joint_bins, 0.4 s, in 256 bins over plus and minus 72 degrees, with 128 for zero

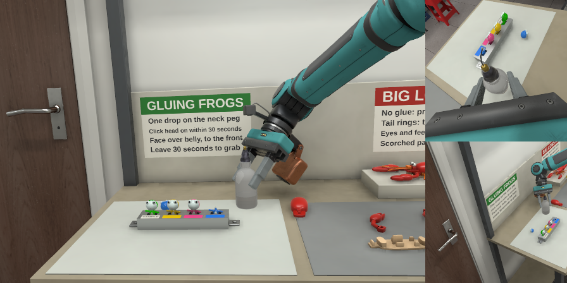R joints -5 -1 117 42 81 61, 561 187 868, -23 64 -73, 94 34 0, 47. Camera -199 451 1122, 95 -24 -20, -25 -97 -5

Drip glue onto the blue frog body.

128 128 128 128 128 128 158
